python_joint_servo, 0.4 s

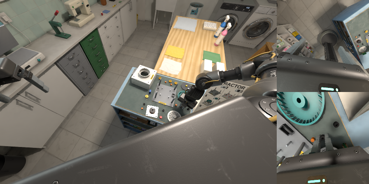R joints 68 70 -119 116 -45 -27 10, 291 -443 38, 0 0 -100, -89 -46 0, 15. L joints -47 137 72 128 -81 32 172, 410 280 453, 0 0 -100, 0 -100 0, 110. Torso joints 942. Base. Head -20 58. Camera 115 -24 743, 50 -18 -85, -34 -94 0
right.servo_j([1.186, 1.226, -2.080, 2.029, -0.791, -0.466, 0.167])
right.gripper.move(0.015)
left.servo_j([-0.827, 2.393, 1.264, 2.229, -1.415, 0.553, 3.010])
left.gripper.move(0.110)
torso.move(0.942)
base.move(0.000, 0.000, 0.000)
head.move(-0.347, 1.012)

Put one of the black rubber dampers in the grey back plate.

right.servo_j([1.294, 1.186, -1.995, 2.002, -0.971, -0.365, 0.572])
right.gripper.move(0.000)
left.servo_j([-0.827, 2.393, 1.263, 2.227, -1.415, 0.553, 3.009])
head.move(-0.345, 1.012)
